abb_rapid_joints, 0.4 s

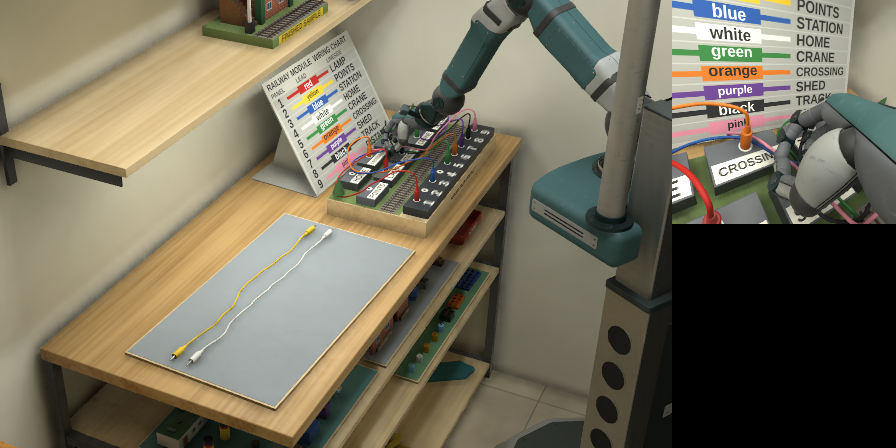R joints -12 48 105 -17 39, 663 159 901, 14 42 -90, 95 -32 0, 0, tips 17 41 107, 22 50 108, 6 44 70. Torso joints 697. Base. Camera -1200 1541 2102, 71 -47 -52, -55 -84 0
MoveAbsJ [-11.7,48.0,104.9,-17.1,39.0], vmax, fine, tool0;
g_MoveTo 0.0;
Set_thumb [17.5,41.4,106.8];
Set_index [22.1,50.2,108.0];
Set_middle [5.9,44.4,70.2];
Set_torso [697.2];
Set_base [0.0,0.0,0.0];

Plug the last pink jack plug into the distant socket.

MoveAbsJ [-11.8,45.0,105.9,-15.2,39.1], vmax, fine, tool0;
Set_thumb [18.3,47.9,102.9];
Set_index [20.4,44.3,104.2];
Set_middle [6.9,44.4,65.6];
